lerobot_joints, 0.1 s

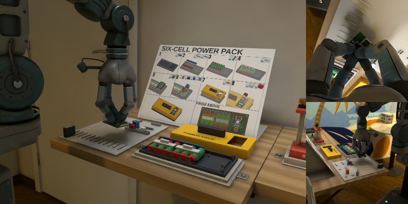R joints 20 15 -6 129 2 58 -4, 425 -216 876, -3 0 -100, 84 -54 -2, 16, tips 0 -18 157, 8 0 150, 0 17 158, -9 0 151. Torso joints 490. Base. Camera -248 -485 1095, 94 23 -24, 24 -97 2
{"j1.pos": 20.2, "j2.pos": 15.0, "j3.pos": -5.6, "j4.pos": 129.3, "j5.pos": 2.3, "j6.pos": 57.6, "j7.pos": -4.4, "grip.pos": 10, "thumb_x.pos": 0.0, "thumb_y.pos": -18.0, "thumb_z.pos": 156.9, "index_x.pos": 7.7, "index_y.pos": 0.0, "index_z.pos": 150.4, "middle_x.pos": 0.0, "middle_y.pos": 17.1, "middle_z.pos": 157.6, "ring_x.pos": -9.1, "ring_y.pos": 0.0, "ring_z.pos": 150.6, "t1.pos": 490.2, "forward.pos": 0.0, "left.pos": 0.0, "turn_left.pos": 0.0}

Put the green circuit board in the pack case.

{"j1.pos": 28.7, "j2.pos": 11.1, "j3.pos": -3.9, "j4.pos": 127.4, "j5.pos": 2.5, "j6.pos": 57.1, "j7.pos": -26.6, "grip.pos": 1, "thumb_x.pos": 0.0, "thumb_y.pos": -6.6, "thumb_z.pos": 150.9, "index_x.pos": 6.5, "index_y.pos": 0.0, "index_z.pos": 149.8, "middle_x.pos": 0.0, "middle_y.pos": -1.3, "middle_z.pos": 147.0, "ring_x.pos": -7.3, "ring_y.pos": 0.0, "ring_z.pos": 149.6, "t1.pos": 490.2, "forward.pos": 0.0, "left.pos": 0.0, "turn_left.pos": 0.0}
